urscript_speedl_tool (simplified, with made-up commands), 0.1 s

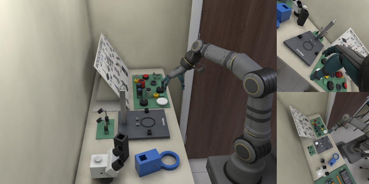R 153 620 928, 0 100 -1, -100 0 -6, 73, tips 13 -3 105, 18 82 106, 3 84 105. Base. Camera 1597, -1 57 82, 100 2 0

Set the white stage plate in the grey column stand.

speedl(in_tool([-0.185, 0.108, 0.179, 0.00, 0.00, 0.00]), a=5)
rq_move(39)
set_thumb([0.000, 0.053, 0.014])
set_index([0.000, -0.027, 0.010])
set_middle([0.000, 0.000, 0.000])
set_base([0.000, 0.000, 0.00])
